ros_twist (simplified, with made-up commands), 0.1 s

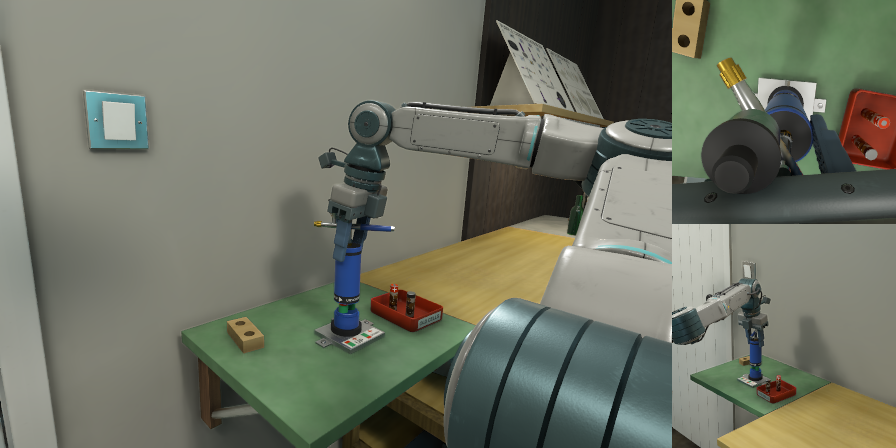R 520 -160 983, 17 7 -98, 38 -93 0, 45. Base. Camera -28 217 1174, 82 -52 -21, -53 -85 3

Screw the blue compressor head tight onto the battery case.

twist: {linear: {x: 0.000, y: -0.001, z: -0.064}, angular: {x: 0.00, y: 0.00, z: 0.00}}
gripper: {position: 0.035}
cmd_vel: {linear: {x: 0.000, y: 0.000}, angular: {z: 0.00}}
